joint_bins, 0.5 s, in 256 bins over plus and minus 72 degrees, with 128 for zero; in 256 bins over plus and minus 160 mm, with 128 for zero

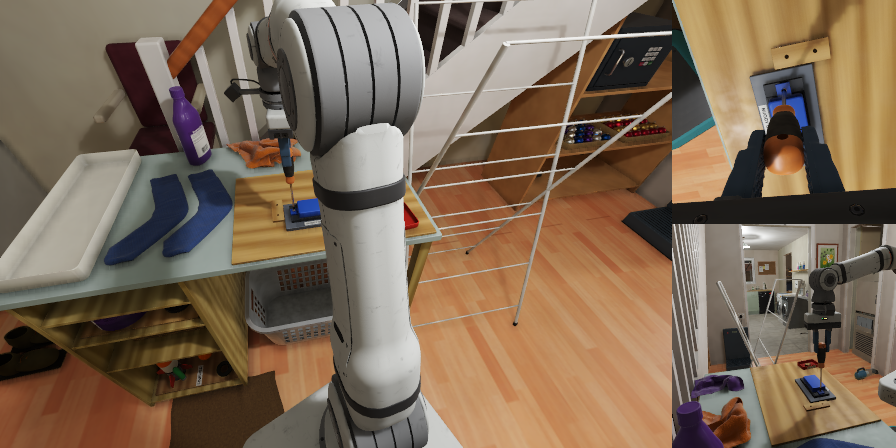R joints 13 15 90 0 75 104, 551 -115 198, 0 0 -100, 89 -46 0, 27. Torso joints 323. Camera -7 106 567, 60 -38 -70, -53 -85 0

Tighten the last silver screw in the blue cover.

128 129 126 128 130 49 41 128
